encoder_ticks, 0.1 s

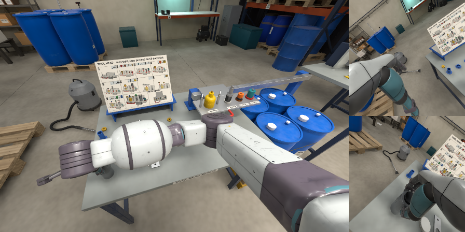R joints 89 9 -85 114 27 -97 83, 552 229 104, -1 1 -100, 98 21 -1, 47, tips 21 24 153, 34 91 154, 9 91 154. L joints 60 79 -3 109 77 -86 20, 635 544 434, 1 0 -100, -100 -1 -1, 119, tips 21 14 152, 30 -130 154, 6 -130 154. Torso joints 429. Base. Head -14 44. Camera 219 -20 646, 70 -18 -69, -24 -97 0
3063,2154,1076,3339,2352,945,2987,47,21,24,153,34,91,154,9,91,154,2734,2944,2010,3293,2919,1071,2277,119,21,14,152,30,-130,154,6,-130,154,429,0,0,2048,1888,2548

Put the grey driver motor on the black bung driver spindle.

3063,2154,1076,3340,2352,944,2988,31,24,53,146,32,75,151,9,76,150,2734,2945,2010,3293,2919,1071,2277,119,21,13,152,30,-130,154,6,-130,154,429,0,0,2048,1887,2548
